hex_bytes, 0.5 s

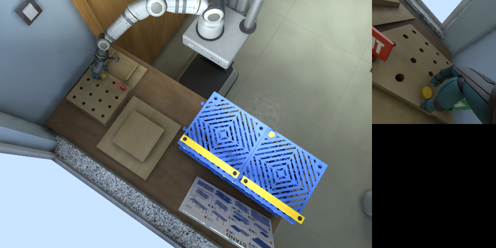R -464 1216 555, 0 100 0, -70 0 -72, 42, tips 13 12 104, 17 66 105, 4 67 106. Base. Camera 1264, 0 98 22, 100 1 0

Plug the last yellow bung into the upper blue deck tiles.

8028098BC800800800D4E80C92C7CE7FE7267E07F57487EF800800800
